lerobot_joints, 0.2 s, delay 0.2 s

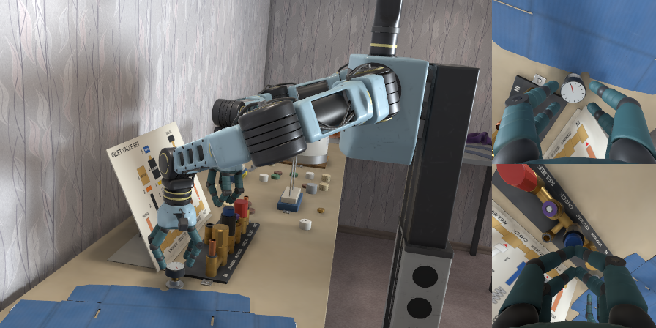R joints 71 -1 -86 83 -110 92 123, 394 100 953, 0 0 -100, -76 64 0, 0, tips 18 -4 128, 19 6 128, -19 7 129, -19 -3 129. L joints 72 59 -98 100 -104 69 74, 449 285 868, 0 0 -100, 87 49 0, 42, tips 19 29 131, 19 -29 131, -19 -29 131, -19 29 131. Torso joints 772. Base. Camera 112 1200 1348, 20 -95 -25, -97 -22 7
{"right_j1.pos": 70.7, "right_j2.pos": -1.5, "right_j3.pos": -85.7, "right_j4.pos": 83.0, "right_j5.pos": -110.1, "right_j6.pos": 92.2, "right_j7.pos": 123.5, "right_grip.pos": 0, "right_thumb_x.pos": 18.2, "right_thumb_y.pos": -4.2, "right_thumb_z.pos": 128.0, "right_index_x.pos": 18.6, "right_index_y.pos": 6.2, "right_index_z.pos": 128.3, "right_middle_x.pos": -18.6, "right_middle_y.pos": 7.4, "right_middle_z.pos": 129.3, "right_ring_x.pos": -18.6, "right_ring_y.pos": -2.8, "right_ring_z.pos": 128.9, "left_j1.pos": 72.4, "left_j2.pos": 59.4, "left_j3.pos": -98.5, "left_j4.pos": 100.0, "left_j5.pos": -103.9, "left_j6.pos": 68.5, "left_j7.pos": 73.6, "left_grip.pos": 38, "left_thumb_x.pos": 18.6, "left_thumb_y.pos": 29.3, "left_thumb_z.pos": 131.3, "left_index_x.pos": 18.6, "left_index_y.pos": -29.4, "left_index_z.pos": 131.3, "left_middle_x.pos": -18.6, "left_middle_y.pos": -29.3, "left_middle_z.pos": 131.3, "left_ring_x.pos": -18.6, "left_ring_y.pos": 29.1, "left_ring_z.pos": 130.9, "t1.pos": 772.0, "forward.pos": 0.0, "left.pos": 0.0, "turn_left.pos": 0.0}

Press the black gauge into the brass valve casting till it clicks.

{"right_j1.pos": 70.7, "right_j2.pos": -1.5, "right_j3.pos": -85.7, "right_j4.pos": 83.0, "right_j5.pos": -110.2, "right_j6.pos": 92.2, "right_j7.pos": 123.5, "right_grip.pos": 3, "right_thumb_x.pos": 18.2, "right_thumb_y.pos": -9.2, "right_thumb_z.pos": 130.0, "right_index_x.pos": 18.6, "right_index_y.pos": 10.2, "right_index_z.pos": 129.3, "right_middle_x.pos": -18.6, "right_middle_y.pos": 9.4, "right_middle_z.pos": 129.3, "right_ring_x.pos": -18.6, "right_ring_y.pos": -4.8, "right_ring_z.pos": 128.9, "left_j1.pos": 70.1, "left_j2.pos": 57.9, "left_j3.pos": -99.2, "left_j4.pos": 97.5, "left_j5.pos": -105.3, "left_j6.pos": 65.9, "left_j7.pos": 73.5, "left_grip.pos": 38, "left_thumb_x.pos": 18.6, "left_thumb_y.pos": 29.2, "left_thumb_z.pos": 131.4, "left_index_x.pos": 18.6, "left_index_y.pos": -29.7, "left_index_z.pos": 131.4, "left_middle_x.pos": -18.6, "left_middle_y.pos": -29.7, "left_middle_z.pos": 131.3, "left_ring_x.pos": -18.6, "left_ring_y.pos": 29.0, "left_ring_z.pos": 131.4, "t1.pos": 772.0, "forward.pos": 0.0, "left.pos": 0.0, "turn_left.pos": 0.0}
